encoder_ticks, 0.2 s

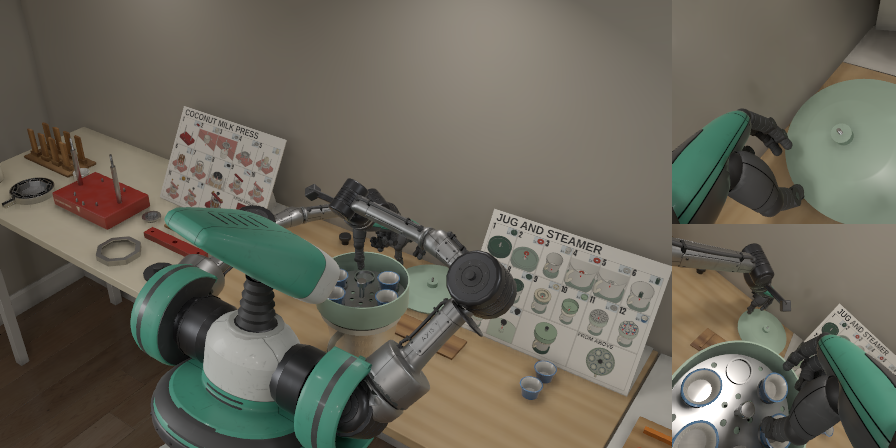R joints 147 29 -97 113 95 -83 82, 441 4 299, 0 0 -100, 100 3 0, 40, tips 14 9 124, 15 86 126, 6 43 74, -10 40 66, -21 39 59. L joints 106 15 -104 44 94 -48 13, 756 96 74, 0 0 -100, -95 31 0, 43, tips 15 -18 124, 24 -75 126, 6 -76 125, -10 -40 66, -22 -39 60. Torso joints 178. Base. Camera -666 -752 1234, 67 51 -54, 60 -80 -2
3718,2375,946,3329,3130,1099,2982,40,14,9,124,15,86,126,6,43,74,-10,40,66,-21,39,59,3250,2219,869,2547,3114,1506,2200,43,15,-18,124,24,-75,126,6,-76,125,-10,-40,66,-22,-39,60,178,0,0,2048

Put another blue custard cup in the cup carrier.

3695,2512,933,3387,3110,1137,2847,41,15,9,124,15,86,126,6,43,74,-10,40,66,-21,39,59,3250,2221,869,2550,3114,1506,2201,43,15,-18,124,24,-76,126,6,-76,125,-10,-40,65,-21,-39,60,177,0,0,2048
